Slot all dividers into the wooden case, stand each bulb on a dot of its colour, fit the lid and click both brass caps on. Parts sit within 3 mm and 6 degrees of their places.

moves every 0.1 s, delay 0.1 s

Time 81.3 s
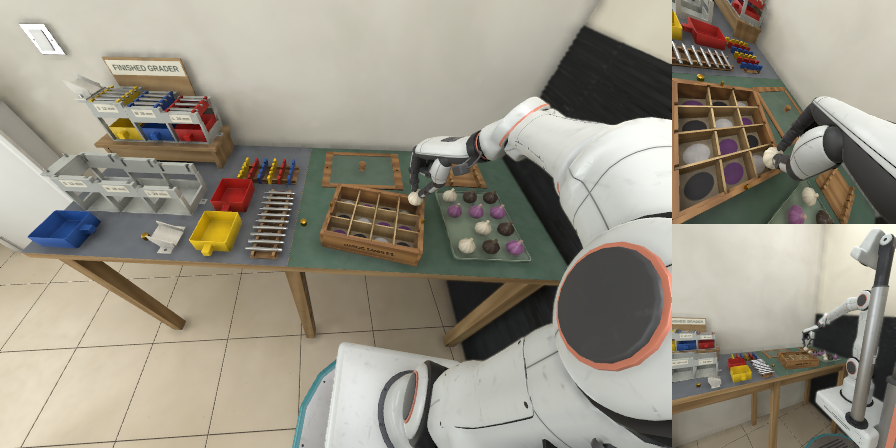C550 R550620382496600507449492586000t522552676i523579678m509564589r485561580l469560572e543532257

R436500518
R437500518
R439499517
R449500513
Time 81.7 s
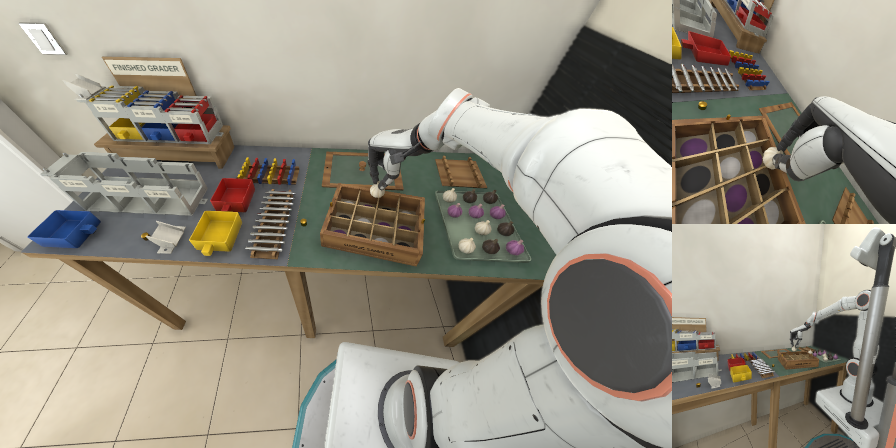C550 R523620389496600506449492586000t522552676i523579678m509564589r485561580l469560572e543532260

R462502510
R478506506
R490509503
R498507501
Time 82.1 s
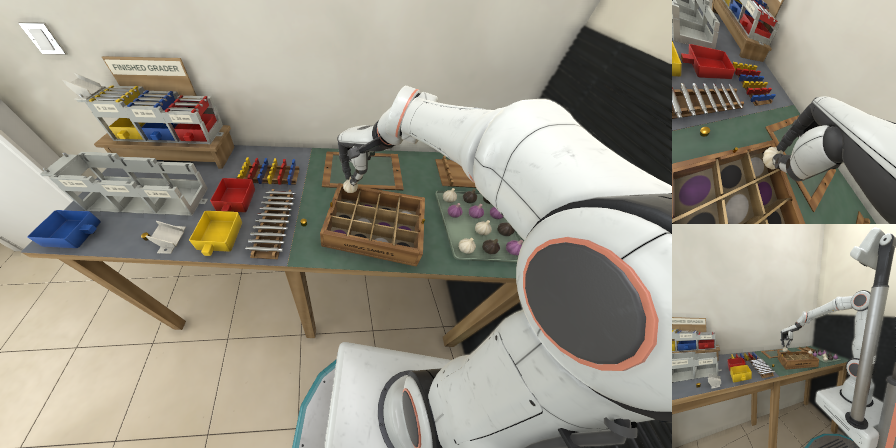C550 R508622393496600507449492586000t522552676i523579678m509564589r485561580l469560572e542533264

hold
hold
hold
hold
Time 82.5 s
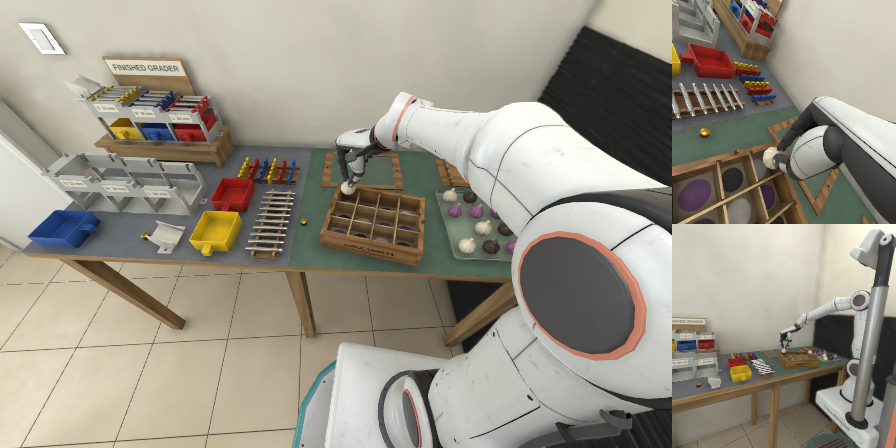C550 R508623393495600507449491586000t522552676i523579678m509564589r485561580l469560572e542533264

R501504498
R501510498
R501520498
R502527499
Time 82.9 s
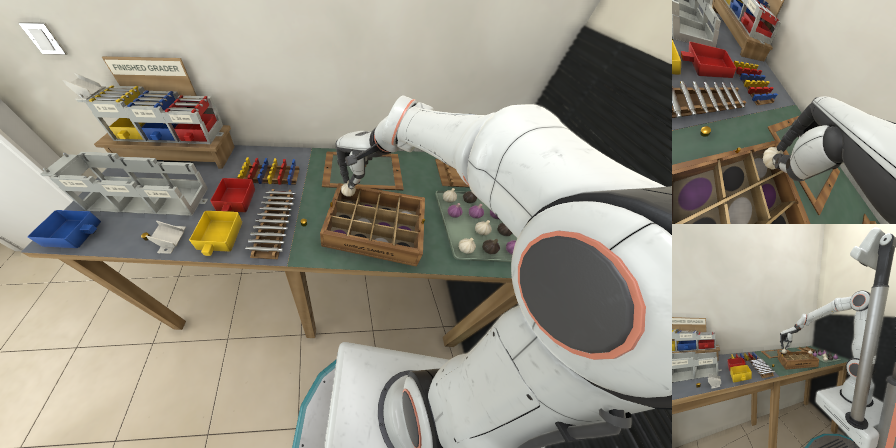C550 R508627393495600507449491586000t522552676i523579678m509564589r485561580l469560572e542533265

R501528499
R501524499
R501517499
R501509500t501509498i502491497
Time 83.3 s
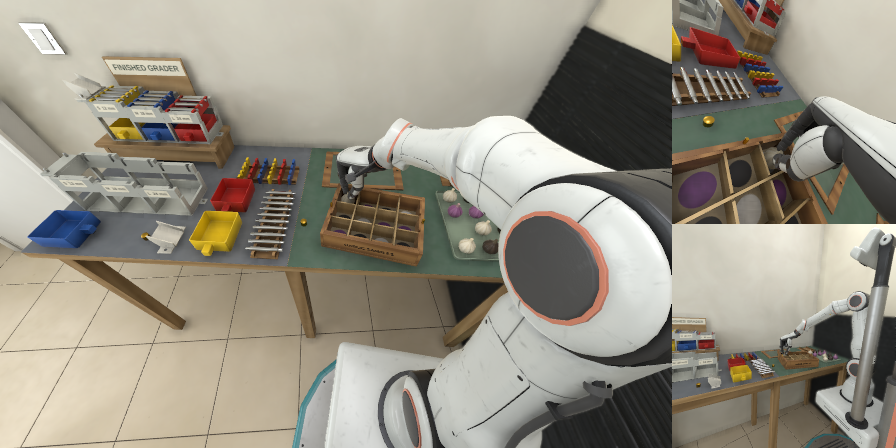C550 R508638393495600507449491586000t522552676i523579678m509564589r485561580l469560572e542533270

R500504499t500503499i500497499
Rt500499500i500501500
Rt500499500
Rt500498500i500502500
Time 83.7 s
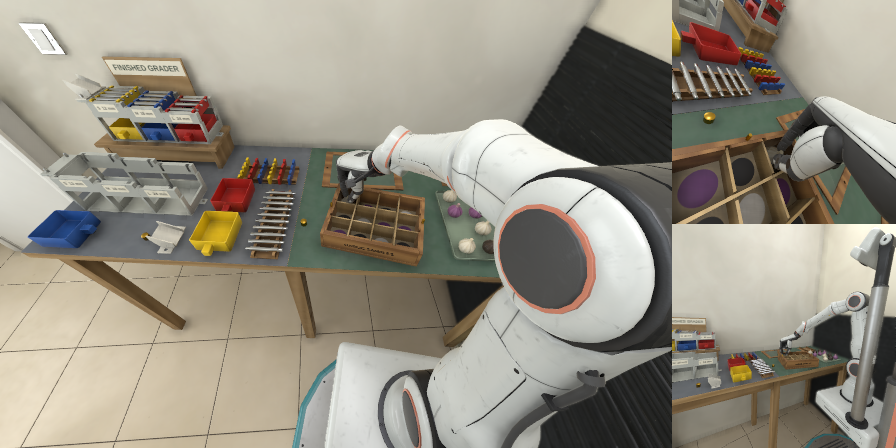C550 R508640393495600508449491586000t521551676i523580678m509564589r485561580l469560572e541533270

Rt500498500i499502500
Rt500498500
Rt501498500
hold
hold
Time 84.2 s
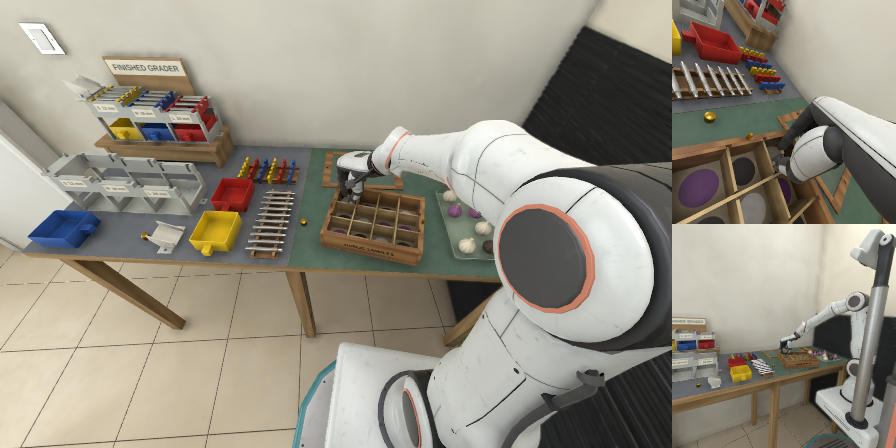C550 R508640393495600507449491586004t522548676i522582678m509564589r485561580l469560572e542533270

R501492499t500501500
R501485499t500502500r501500500l499500500
R503475499t500501500i500502500m500498504r501499502l500498503
R507472499m499499506r501499505l500498504
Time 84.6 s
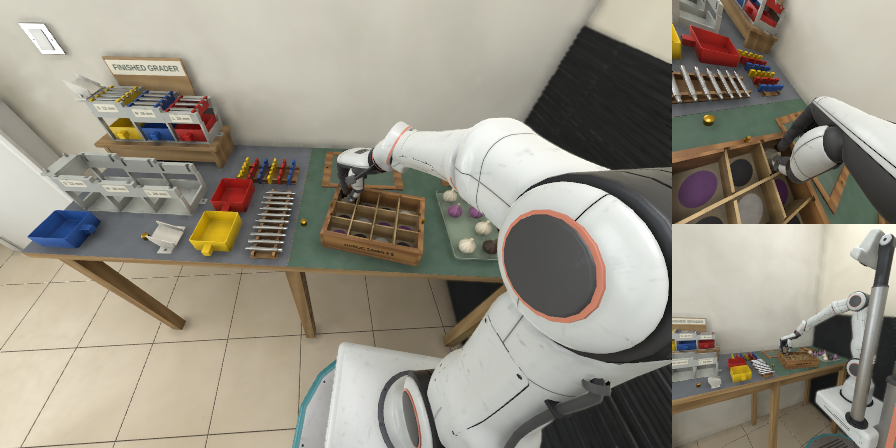C550 R508635393495600508449491586003t522549676i522582678m509563590r486560580l468559573e542533267

R519478498t499499500i500502500m499499511r500496507l501497508
R533490497m500499509r499498508l501499504
R548497496m500501506r499500506l501500502
R559499495m500500503r500501505l501500502
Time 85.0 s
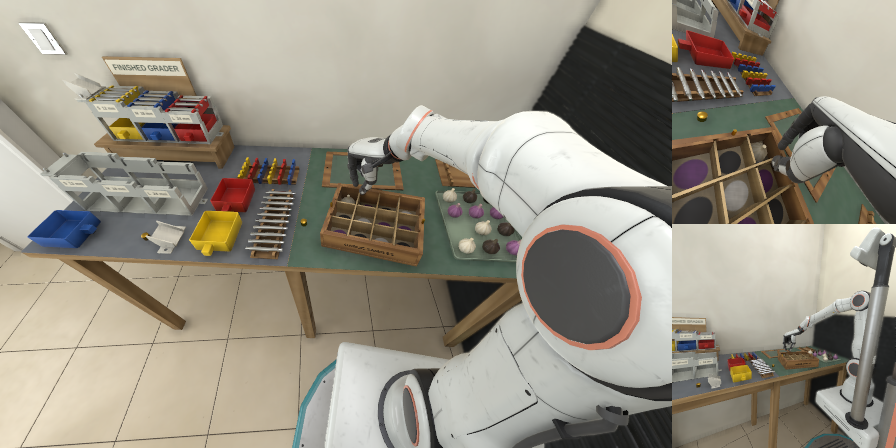C550 R522629392495600508449491585004t521548676i523584678m509562601r486557589l469557579e543533264

R566500494m500500503r500500503
R567500494499500499500m500500503r500500503l501500502
R569500495m500500503r500499502l500500502
R569500495l500500502
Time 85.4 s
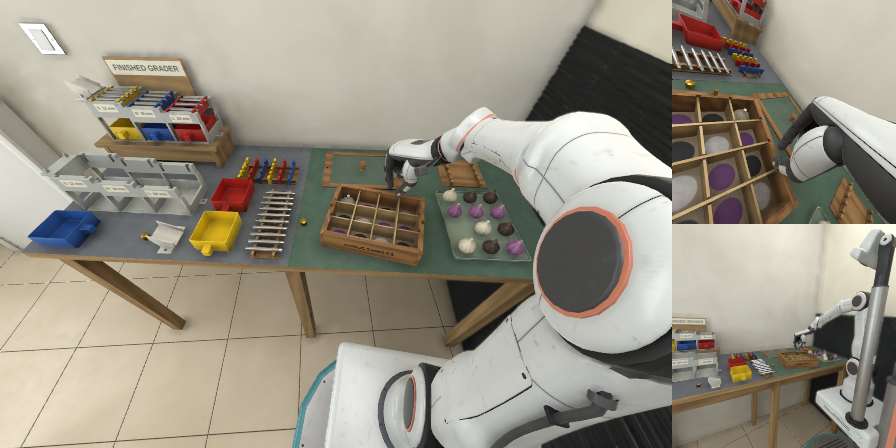C550 R550629390495600508449490585004t521548676i523584678m509562605r486558593l469557582e547533266

R569501494l500500502
R568501494l501499502
R568500494
R563501495
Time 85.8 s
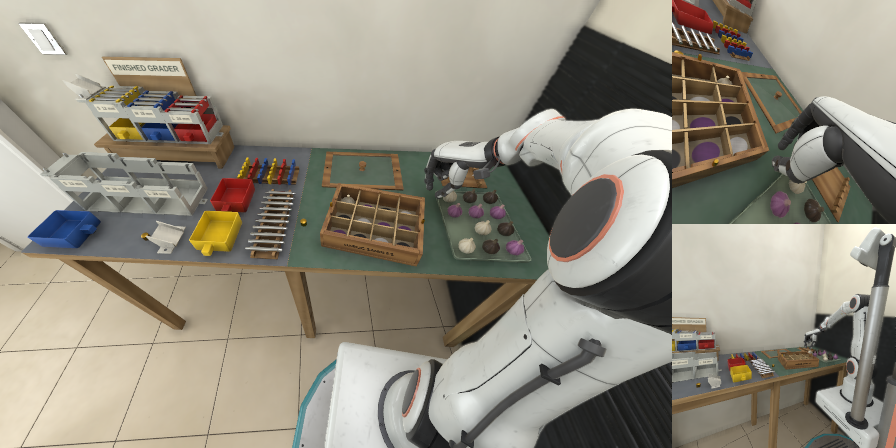C550 R579629388494600508449490585004t521548676i523584678m509562606r486557594l470556584e554535273

R554502496
R541504496
R523507498
R511510499
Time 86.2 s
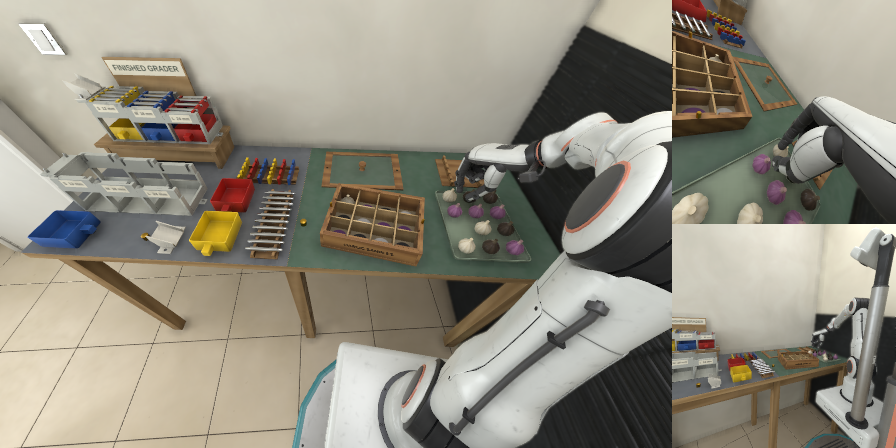C550 R597631387495600508449490585004t521548676i523584678m509562606r486557594l470555585e562538279

R502508499
hold
hold
hold
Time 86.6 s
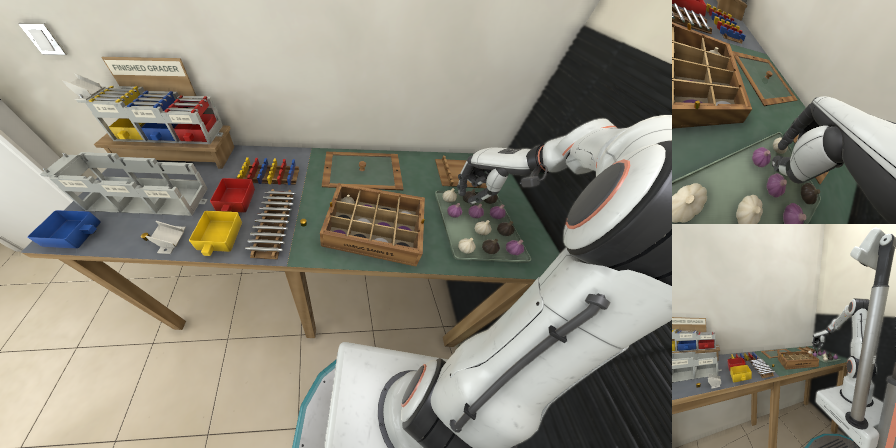C550 R598633387495600508449491585004t521548676i523584678m509562606r486557594l470555585e563538279

hold
hold
hold
R499499499
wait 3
R497502499
R494506499
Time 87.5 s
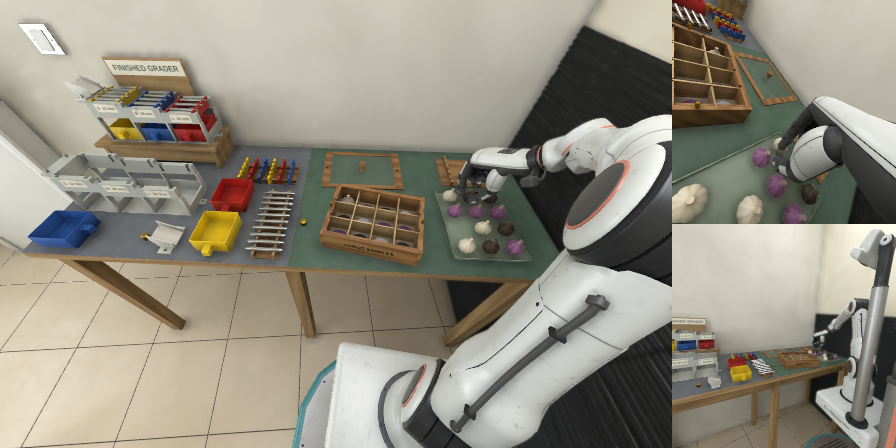C550 R598633387495600507449491586004t521548676i523584678m509562606r486557594l470555585e562538279

R491511498500499500500
R491513498
R494512498
R497509499t500502500i500497500
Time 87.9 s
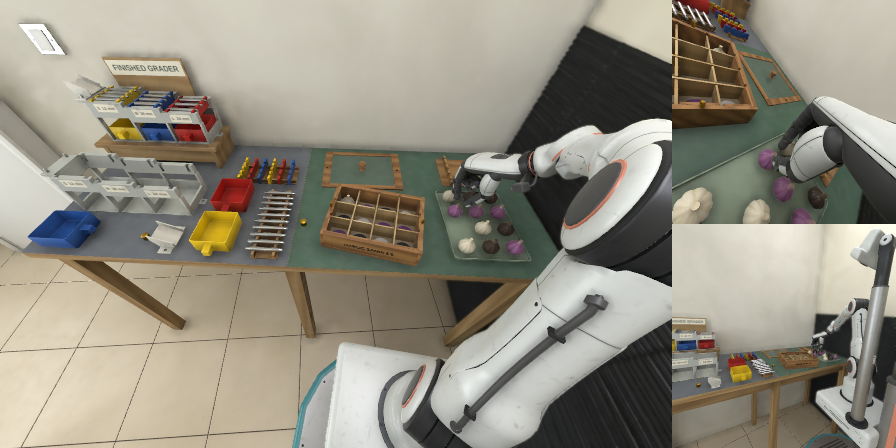C550 R595638386495600507448492585004t521548676i523584678m509562606r486557594l470555585e562538280

R499507499t500504500i500495500
R500505499i500495500
Rt500504500i501494500
R500500499t500501500i500497499
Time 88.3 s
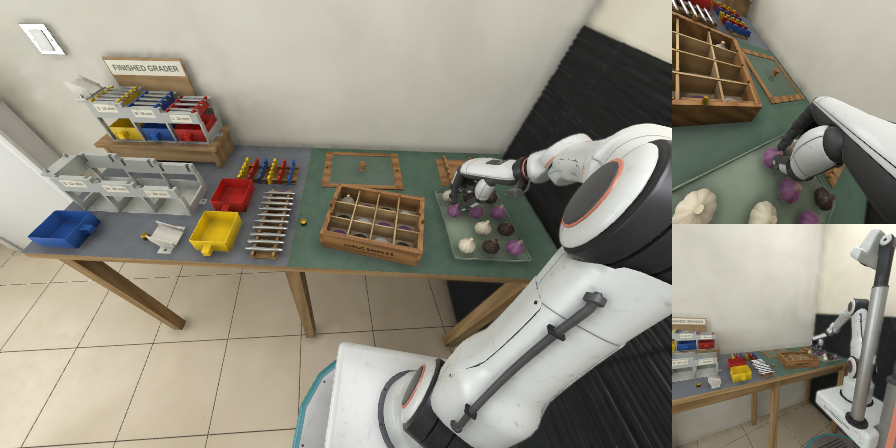C550 R594641386495600507448491585000t521551676i523581679m509562606r486557594l470555585e563538280

Rt500505498i501493497m500500497r500501498l500500498
Rt501510496i502489495m500499495r500500496l501500496
Rt501512496i502488496r500500496l501501496
Rm500500495r500500496l501501496
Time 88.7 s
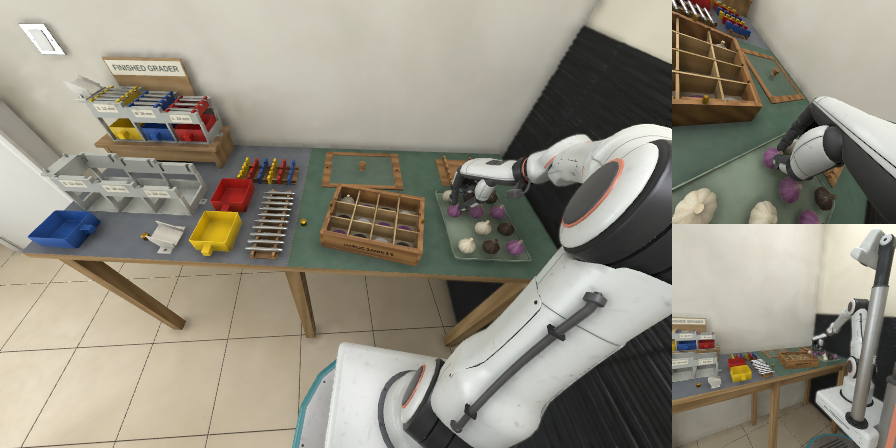C550 R594641386495600507448491585000t521551676i523579678m509562602r486557591l470556582e563538280

R500498499m500500495r500500496l501501496
R500492499t502511497r500500496
R499484499m500500496r500501496l500501497
R496469499m500500496r500501496l500501497
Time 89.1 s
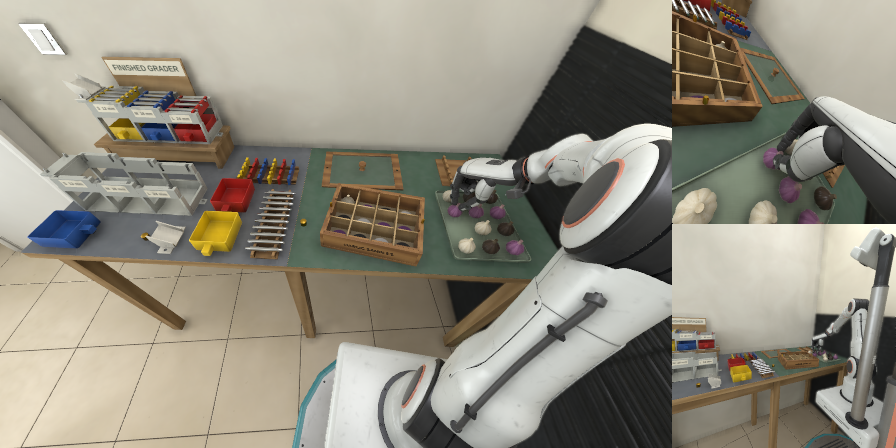C550 R594639386495600507448491585000t520552676i523578678m509562597r486557586l470557577e562538279

R491459497
R477458493i502490497m500500496r499501496l500501497
R462469490
R446482487t503512497m500501497r499502498l500501498
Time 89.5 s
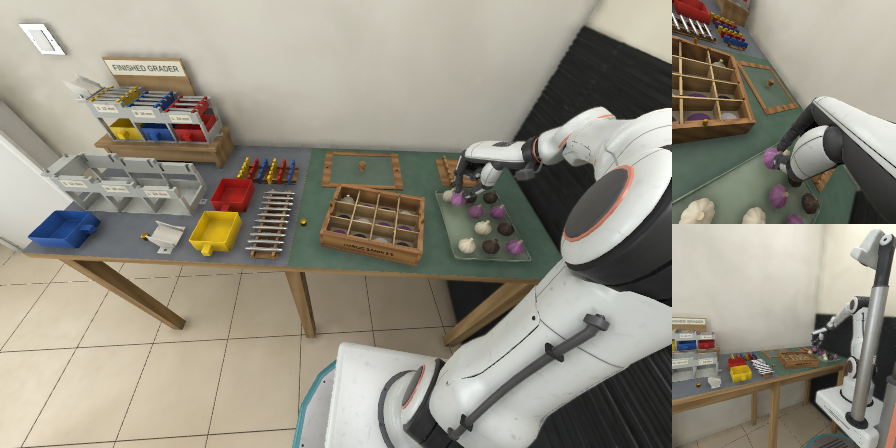C550 R587624384495600508448491585000t520552676i523578678m509562592r486558581l470558574e554534270

R437493484
R431498482i501490496m500502498r500502499
R432499482
R432499482
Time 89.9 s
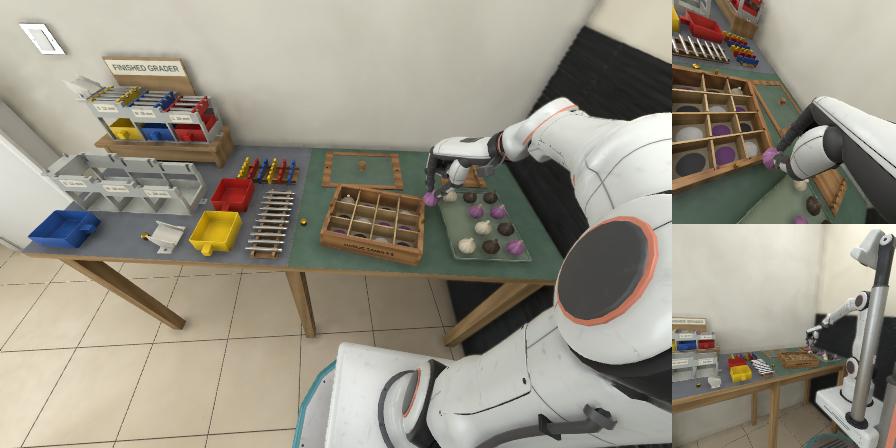C550 R560621378496600507448492585000t521552676i523578678m509564589r486560580l469559572e543532254

R434499483
R433499483
R432499483
R434499483
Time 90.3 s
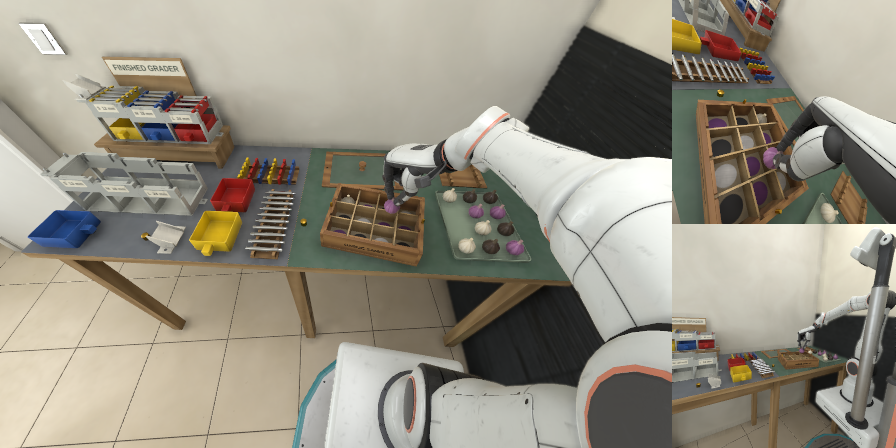C550 R531621370497600507448492585000t521552676i523578678m509564589r486560580l469559572e541533239

R436499484
R445499486
R458501490501500502500
R474506494
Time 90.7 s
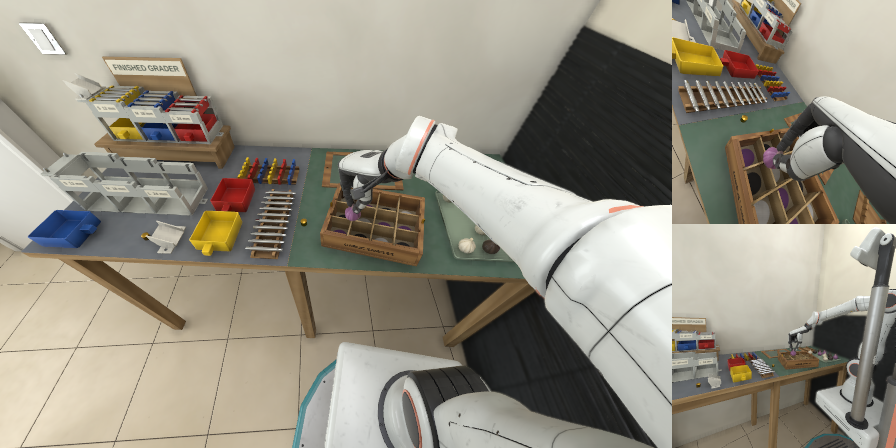C550 R506621363497600507448492585000t521552676i523578678m509564589r486560580l469559572e547534234

R488509497t504511496r499501499
R497507499
hold
hold
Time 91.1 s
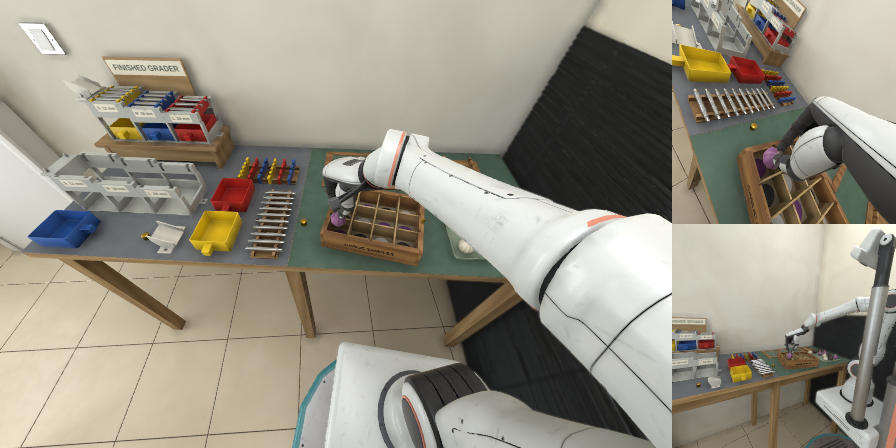C550 R500624362496600508448491585000t521552676i523578678m509564589r485561579l469559572e547534235

hold
hold
hold
R502499501
hold
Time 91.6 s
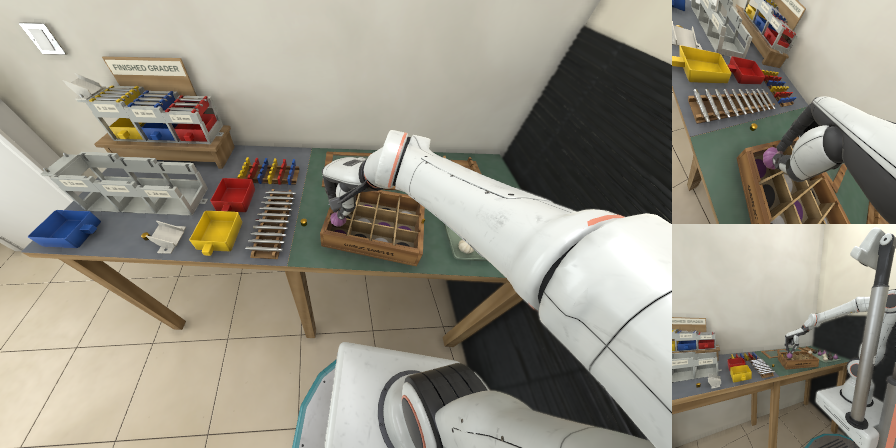C550 R500624362495600508448491585000t522552676i523578678m509564589r485561579l469559572e547534235

hold
hold
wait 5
R501505499
R501511499
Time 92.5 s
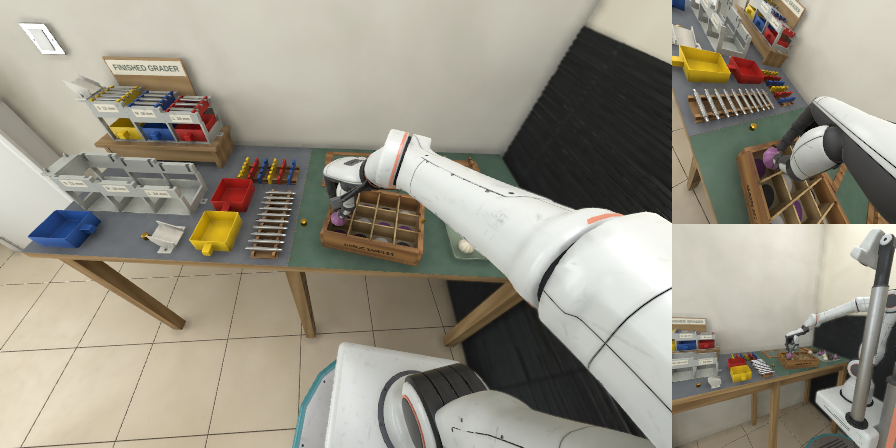C550 R501624362495600508448491585000t522552676i523578678m509564589r485561579l469559572e547534235

R501520499
R501527500
R501527500
R500523499
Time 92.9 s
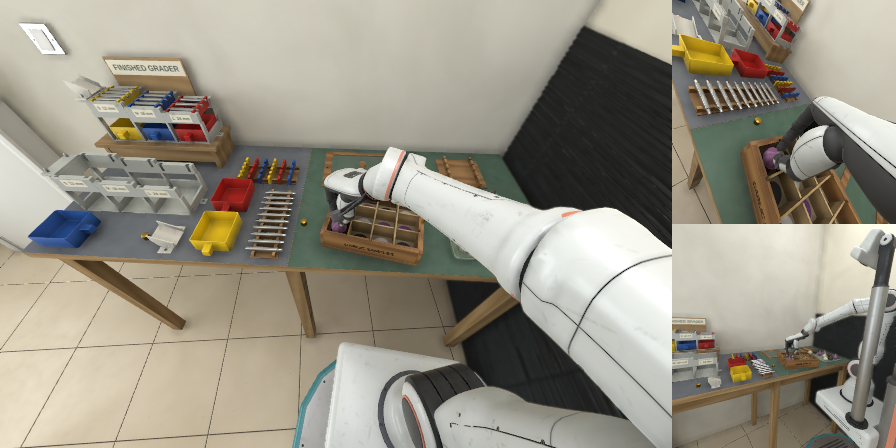C550 R501635362495600507448491585000t522552676i523578678m509564589r485561579l469559572e546533239

R500516499
R501511499t502508498i501493498
R501505500t501503499i500498499
R501502499t500499500i500501500l500500501
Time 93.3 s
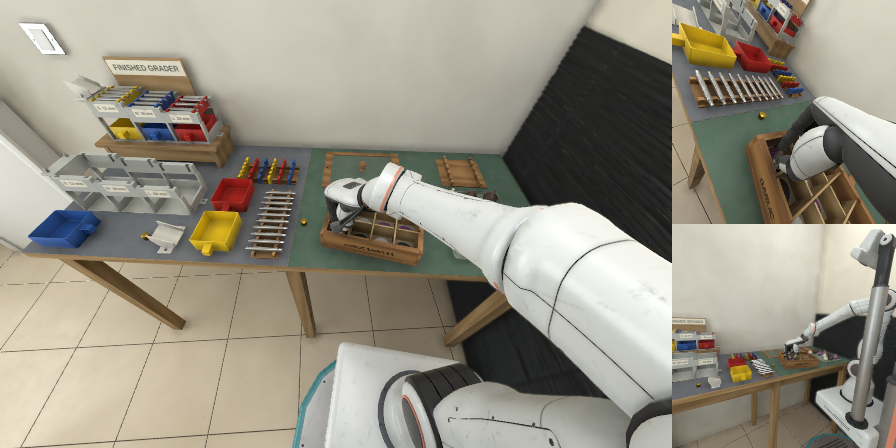C550 R501640362495600508449491585000t522552676i523579678m509564589r485561579l469559572e546533242

Rt500498500i500501500l500500501
Rt500498500i500501500l501500500
Rt500498500i500501500l501500500
hold
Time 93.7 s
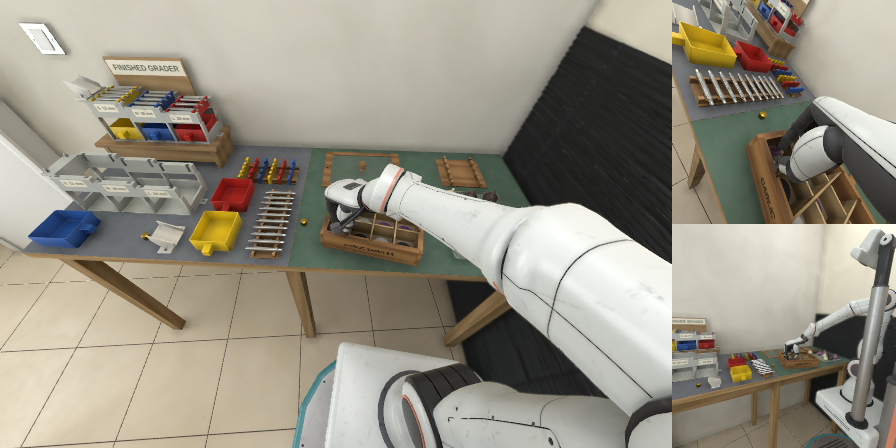C550 R501640362495600508449491585002t522549676i523581678m509564589r485561579l469559572e546533242

hold
Rt500499500
Ri499501499
Rr501500500l499500500
hold
Rt500498500
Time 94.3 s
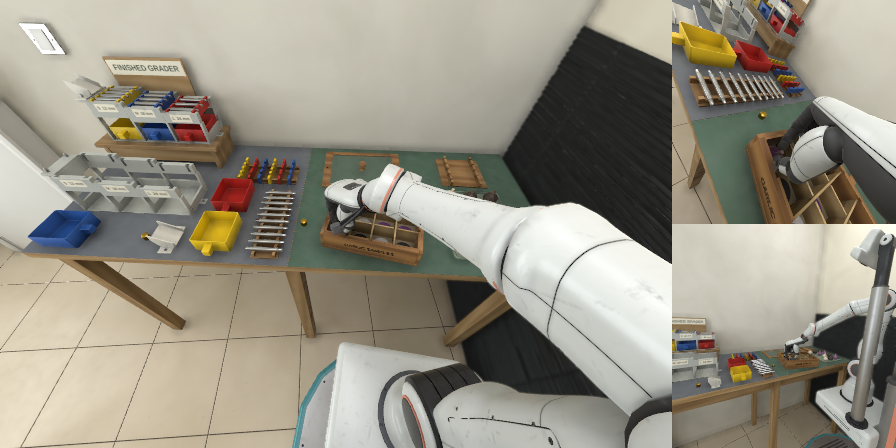C550 R501640362495600508448491585003t521549676i523582677m509564589r486561579l468559572e546533242

R500498500t500497501i500503501m499497517r500496514l502496512
R500492500t500501500i500499500m499497515r500496513l503497511
R501485499t500503500i500497499m500499507r499499506l502499505
R504476499t501505499i501495499m500500496r500501496l501501497
R509472499t500499501i499503501m500501503r500500503l500500502
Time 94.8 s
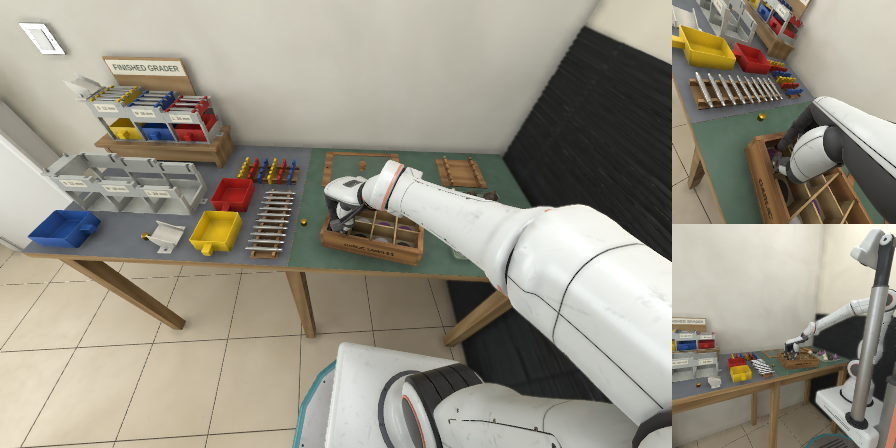C550 R501636362495600508448491585000t521550676i523581677m509562601r486558590l470556581e546533238

R522480498m500500503r500500503l500500502
R537492496m500500503r500500503
R554499494m500500502r500500502l500500502
R564500494
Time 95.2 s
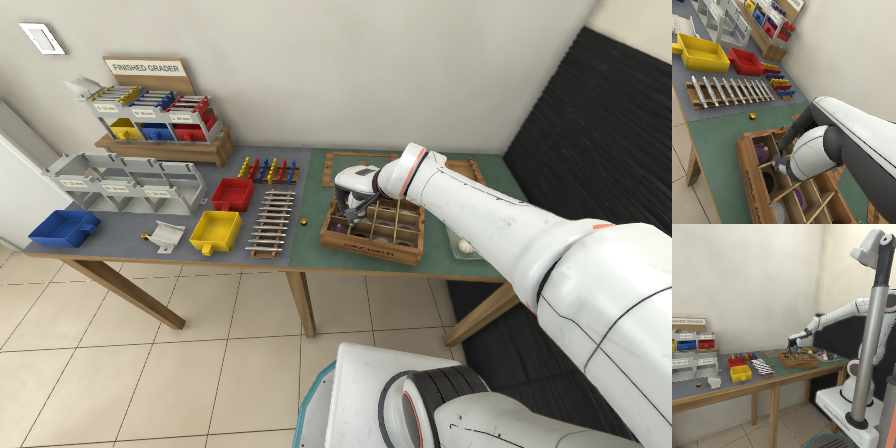C550 R513629361495600508448490585003t521548677i522584678m509562604r486557592l470556583e543535232

R569501493499500499500
R573501492
R571501493
R571501493
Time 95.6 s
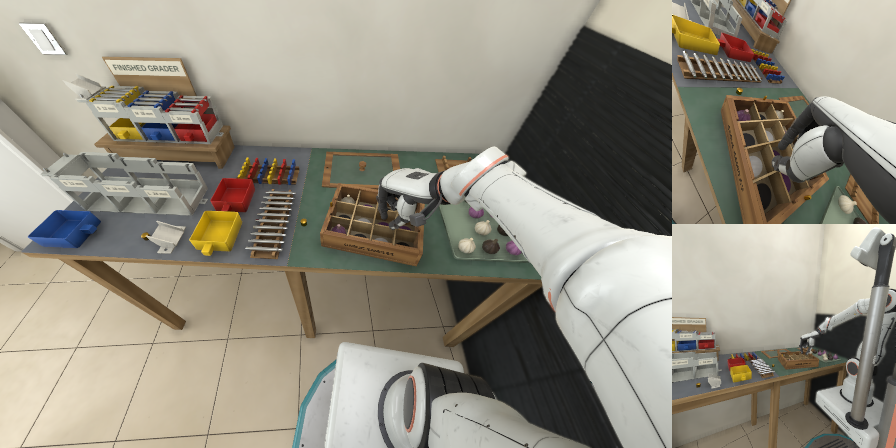C550 R542629358494599509448489585004t521548677i522585678m509562605r486557594l469556585e536534236

R572502493
R572502493
R571501493
R569501492
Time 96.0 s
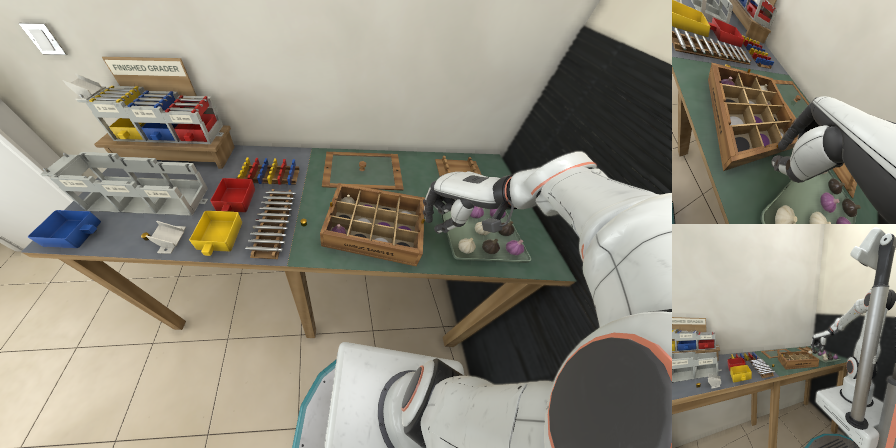C550 R572629356494599509448489585004t521548677i522585678m509562605r486557594l469556585e539532250

R558502493
R546504495
R528508497
R512511499
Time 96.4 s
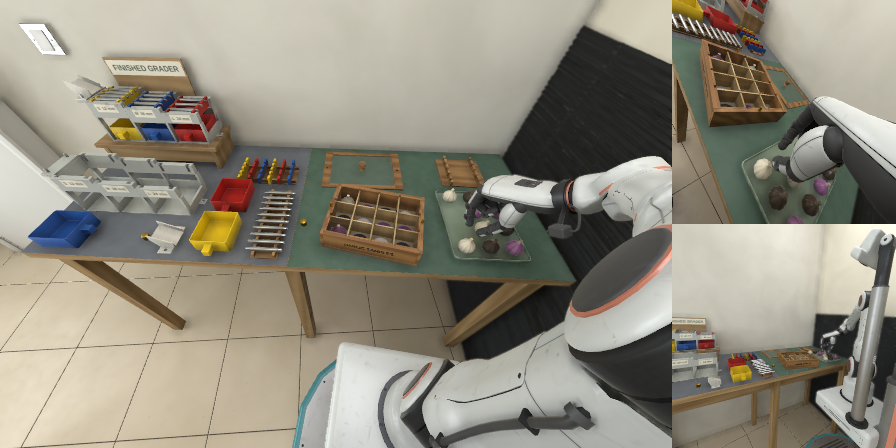C550 R595630353494599509448490585004t521548677i522585678m509562605r486557594l469556585e548532259

R504508500
hold
R500500500
hold
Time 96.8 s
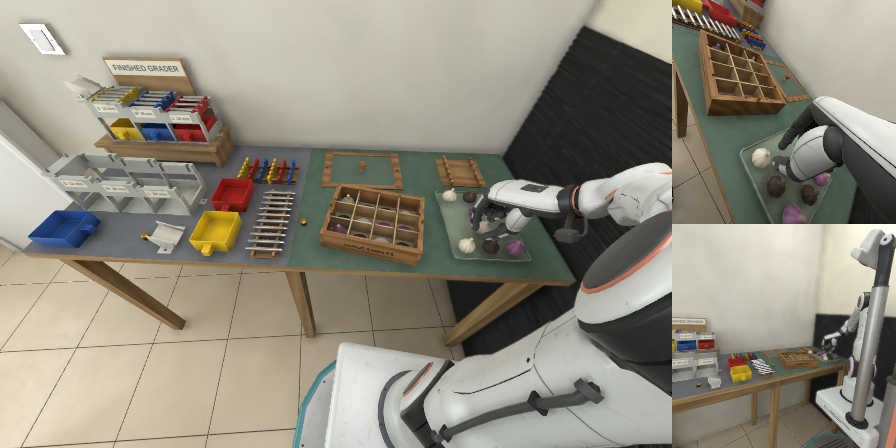C550 R597633353495600508448491585004t521548677i522585678m509562605r486557594l469556585e550532260

hold
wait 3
R499500499
hold
R499499499
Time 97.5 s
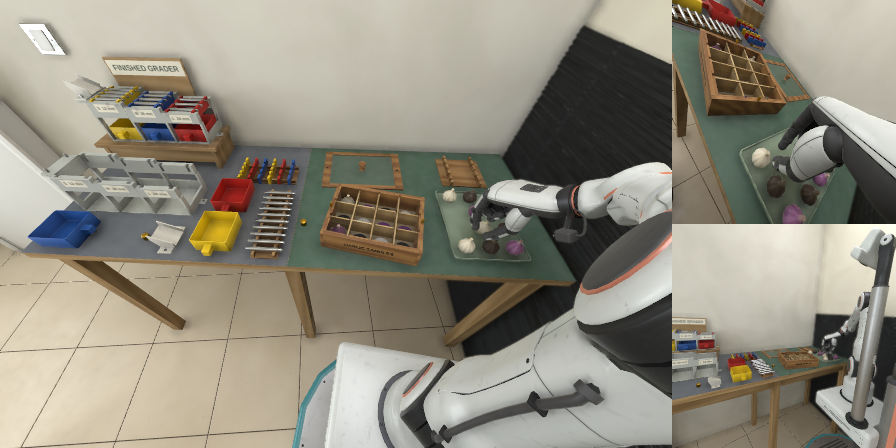C550 R597633353496600508448491585004t521548677i522585678m509562605r486557594l469556585e549532260

hold
hold
R497503499
R495507498499500500500
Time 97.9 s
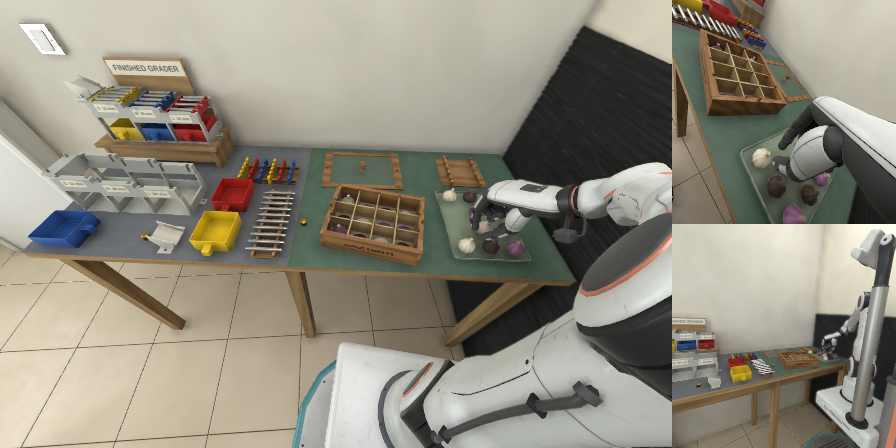C550 R596633353496600508448491585004t521548677i522585678m509562605r486557594l469556585e549532260

R492511498
R491514498
R494513498
R498510499t500504500i500497500
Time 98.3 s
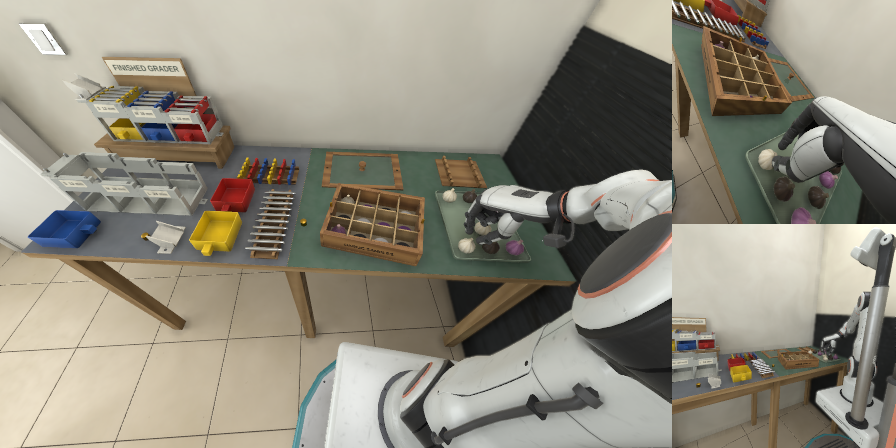C550 R593638352496600507448492585004t521548677i522585678m509562605r486557594l469556585e549532260

R500506500t500506500i501495500
R500504499i501494500
R500502499t500505500i501494500
Rt500503499i500496499
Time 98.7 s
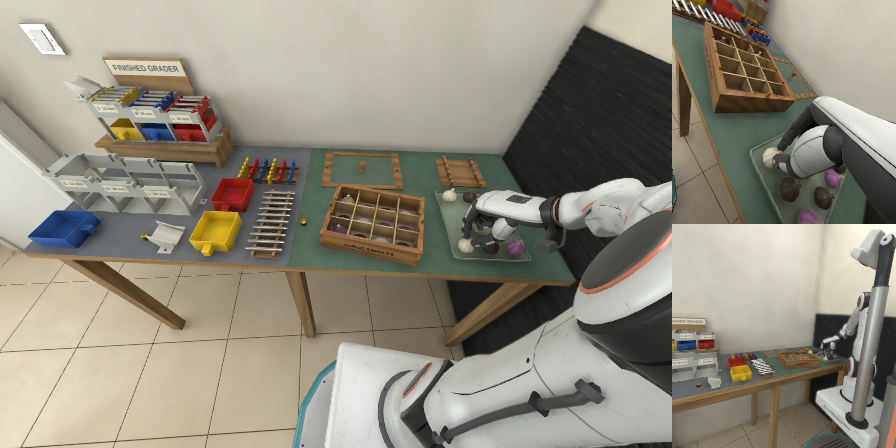C550 R593641352496600507448492585000t521553677i523581679m509562605r486557594l469556585e550532260

Rt501507497i501492496m500500497r500500497l501500497
Rt501512496i502488495m500499495r500500496
Rt501513496i502488496r500500496l501501496
Ri502488496m500500495r500500496l501501496
